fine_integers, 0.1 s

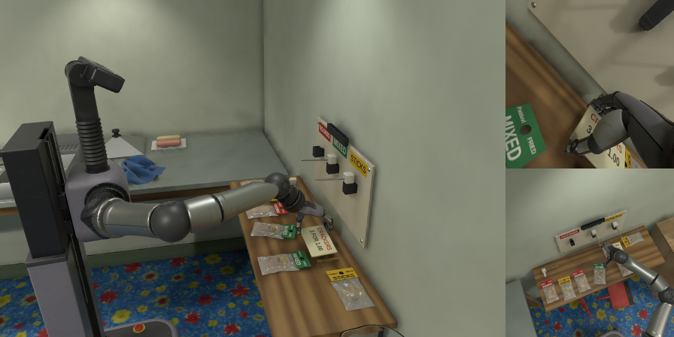R 626 -260 48, 9 8 -99, 99 -9 8, 64, tips 13 1 105, 18 78 105, 3 78 105, -11 79 102. Base. Camera 215 -1166 688, 23 88 -41, 96 -26 -2
62566,-26046,4758,-23135,-21154,-1918,6445,1313,84,10468,1783,7815,10503,310,7763,10536,-1087,7880,10214,0,0,0

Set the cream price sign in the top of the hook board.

59287,-23181,9525,-24229,-21769,-4462,4986,1284,1192,10523,1770,7240,10612,311,7512,10537,-1078,7674,10224,-2,-14,1
